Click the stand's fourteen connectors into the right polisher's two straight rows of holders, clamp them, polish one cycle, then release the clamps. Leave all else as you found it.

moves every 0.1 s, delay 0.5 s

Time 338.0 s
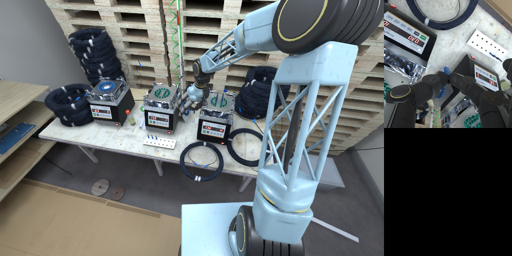C550 R508657418487598515405492471000t500488675i530595676m500510678r470595676e558522323 E498550

R547517531503500502500
R539521526503500501500
R531520520502501501500
R518515513
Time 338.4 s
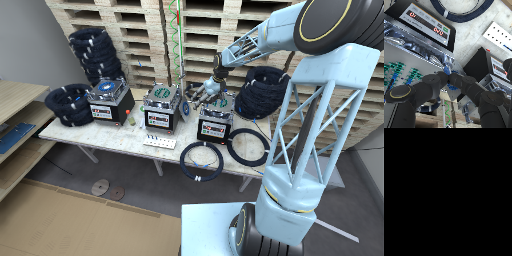C550 R532654431483597519405489472000t500488675i530595676m500510678r470595676e570525324 E498550

R510509507
R504504503
hold
hold
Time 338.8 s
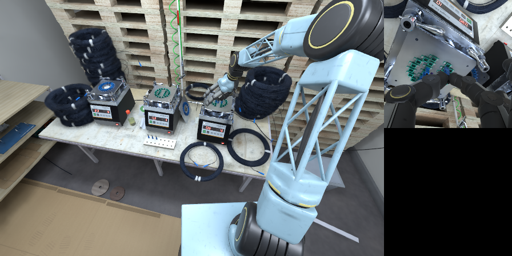C550 R550659443480596522405487472000t500488675i530595676m500510678r470595676e581533332 E498550

hold
hold
hold
hold
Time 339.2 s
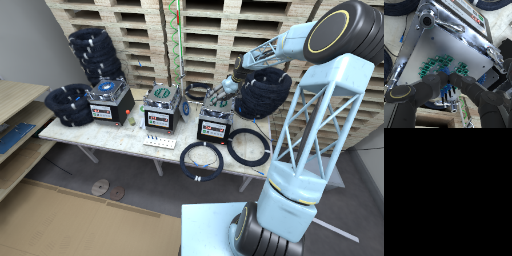C550 R556663447480595523405487472000t500488675i530595676m500510678r470595676e585536335 E498550

R500505500501498501500
R501508500502497503500
R502508499
R502504498
R500501497
R501502497
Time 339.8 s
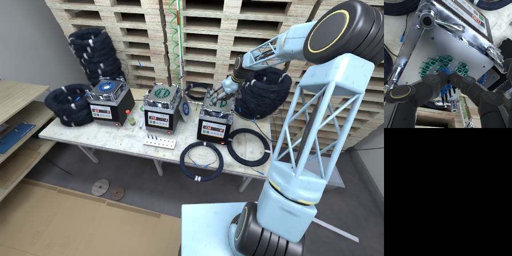C550 R556663447480595523405487472000t500488675i530595676m500510678r470595676e585536335 E498550

hold
R502502498499500500500
R500501501495500497500
R498501504491500495500
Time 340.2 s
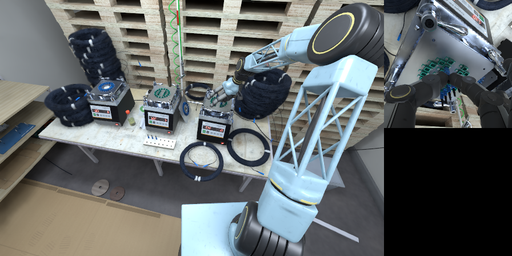C550 R556665447477594524406485469000t500488675i530595676m500510678r470595676e588537335 E498550

R495501508488500494500
R495502509487500493500
R495502509487500493500
R495502508488500493500
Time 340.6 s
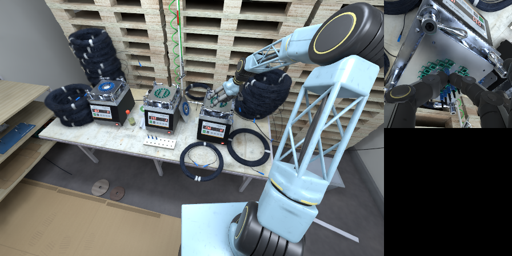C550 R557666446477595523406485470000t500488675i530595676m500510678r470595676e588537335 E498550

R497502506492500495500
hold
R500500500
hold
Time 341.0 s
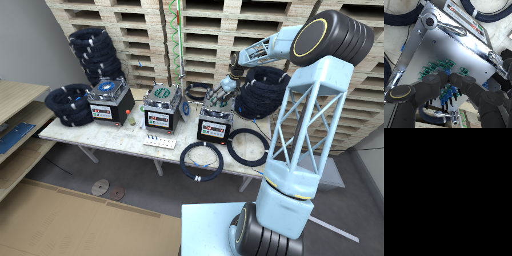C550 R555666448485599508405488471000t500488675i530595676m500510678r470595676e582541342 E498550

hold
hold
R500505500
R500509500
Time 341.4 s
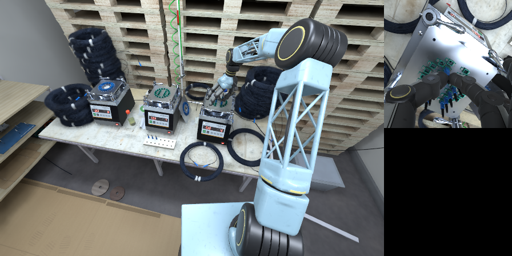C550 R555666450490600498404490473000t500488675i530595676m500510678r470595676e577546349 E498550

R500512500
R501511500
R500513499
R500514500
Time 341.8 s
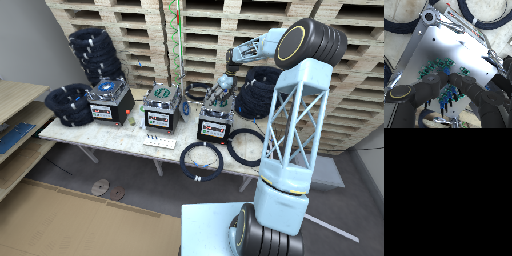C550 R554666450490600498404490473000t500488675i530595676m500510678r470595676e577546349 E498550

R500512500
R500508500
R500505499t500509497r500499500
R500503499
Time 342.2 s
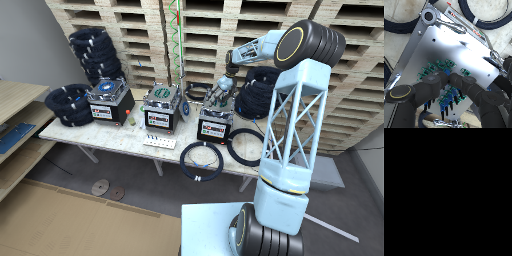C550 R555668450490600499404490473000t500489675i530595676m500510677r470595676e577547350 E498550

R500501499
R500499500
R500499500
hold
hold
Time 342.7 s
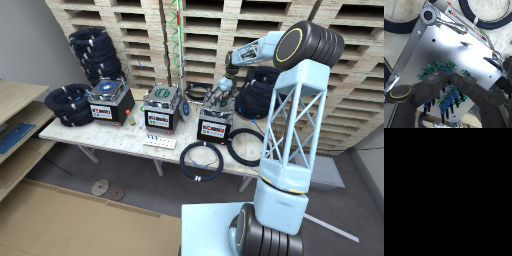C550 R555670450490600499404490473000t500489675i530595676m500511677r470595676e577548350 E498550

Rt500505498m500491496
R500501500t500501500m500499500
Rt500499500m500501500
hold
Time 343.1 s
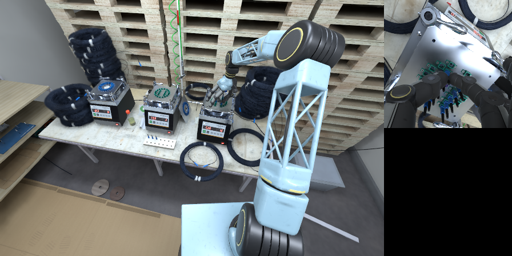C550 R555669450490600498404490473000t500488676i530595676m500511678r470594676e577548350 E498550

Rt500499499m500500499
Rt500498499i500502499m500501499r500502499
Rt500494500i500504498m500505500r500504498
Rt500494500i500515492m500505500r500517491
Ri500520488m500503500r500520489
R500497500t500498500i500519488r500516490
R500490500i500513490r500513491
R497480498i500509493r500510492
R493470494r500507494
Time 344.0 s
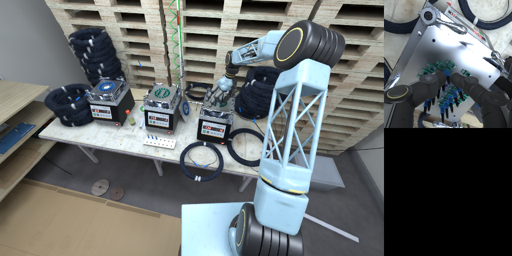C550 R554669450490600498404490473008t500484676i530598675m500515678r470597675e577548350 E498550

R481471486i500503497r500504497
R466482476500500499500
R454494470i500501499
R451498468
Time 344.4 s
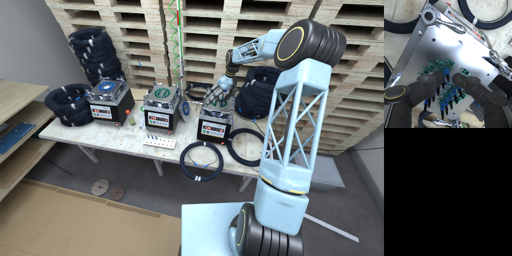C550 R554666450490600498404490473013t500481676i530620661m500517678r470619662e577547349 E498550

R452498467499499499500
R453499466
R451501468500499499500
R450504470500499499500
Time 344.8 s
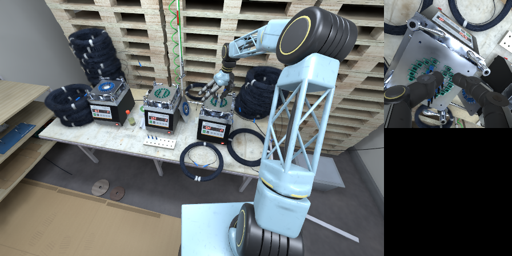C550 R545657443491600499404491473013t500481676i530624657m500517678r470625657e573540343 E498550

R450508473500499499500
R449514477500499499500
R449521482500499499500
R450527487500499499500
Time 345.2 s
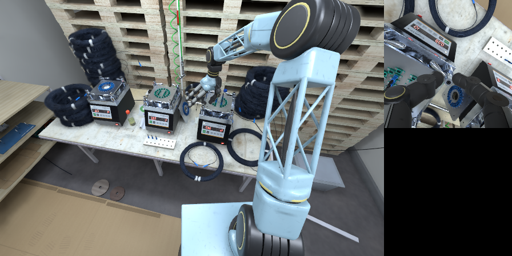C550 R528656432492600498404492472013t500481676i530625657m500517678r470625657e564532337 E498550

R452533493500499499500
R454537497500499499500
R457539501
R459541504501499499500
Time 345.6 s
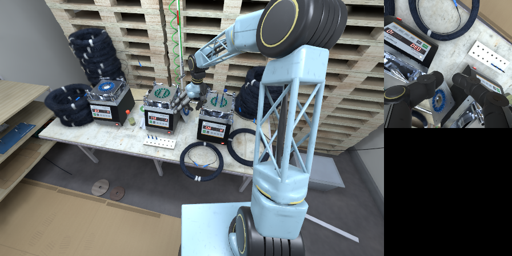C550 R505660420494600499405494471013t500481676i530625657m500517678r470625657e555529334 E498550

R460542506
R459543506501499499500
R460543506
R460543506501499499500
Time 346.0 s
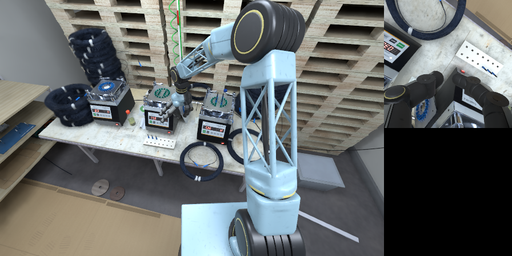C550 R485673417496600498405496470013t500481676i530625657m500517678r470625657e543536341 E498550

R460543506
R460543506
R461543506502500499500
R460542507
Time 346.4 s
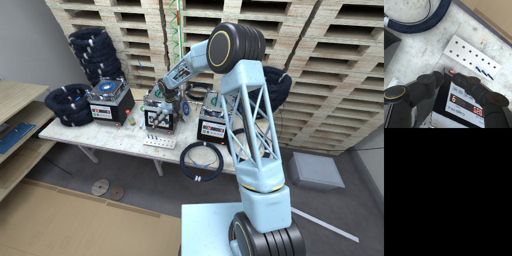C550 R469690419498600498405498469013t500481676i530625657m500517678r470625657e531548351 E498550

R462539506
R468535506
R476527504
R483518502
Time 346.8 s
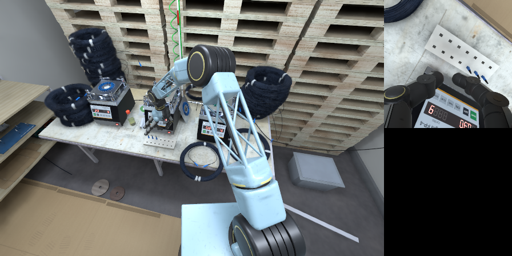C550 R453707422499600498405499468013t500481676i530625657m500517678r470625657e517563358 E498550

R491510502
R497504501
R500502500500499500500
hold
